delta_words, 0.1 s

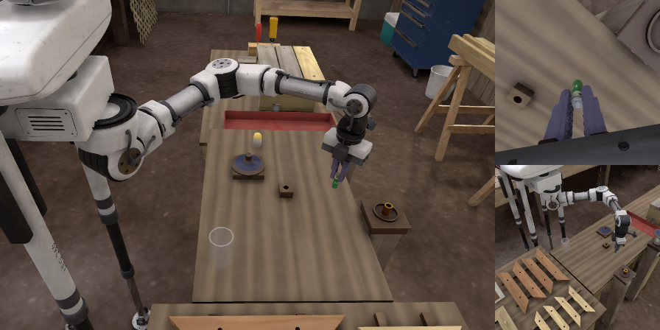R 273 595 706, -1 100 -1, 79 0 -61, 12. Base. Camera 720, 3 63 78, 100 -5 0

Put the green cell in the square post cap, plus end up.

R right 52 up 12 near 24 ccw 7 tipright 1 close 12 B500500500
